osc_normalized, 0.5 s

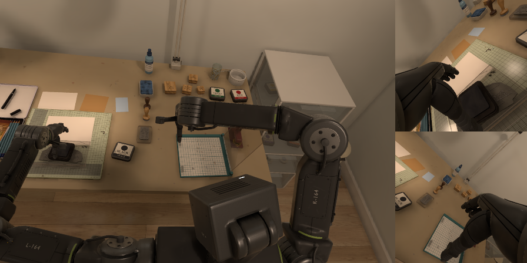R 463 76 310, 0 0 -100, 100 0 0, 81, tips 13 -10 103, 18 89 104, 3 90 105, -11 90 102, -24 88 86. L 536 482 83, 3 -1 -100, -100 9 -3, 81, tips 12 18 100, 18 -96 100, 3 -96 102, -11 -98 98, -24 -94 81. Camera -82 160 979, 61 -16 -77, -6 -98 16

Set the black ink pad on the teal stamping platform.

[0.000, 0.000, 0.000, 0.000, 0.000, 0.000, -1.00, 0.000, 0.000, 0.000, 0.000, 0.000, 0.000, 0.000, 0.000, 0.000, 0.000, 0.000, 0.000, 0.000, 0.000, 0.000, 0.003, -0.002, -0.129, -0.003, 0.003, -0.064, -1.00, 0.000, 0.000, 0.000, 0.000, 0.000, 0.000, 0.000, 0.000, 0.000, 0.000, 0.000, 0.000, 0.000, 0.000, 0.000]
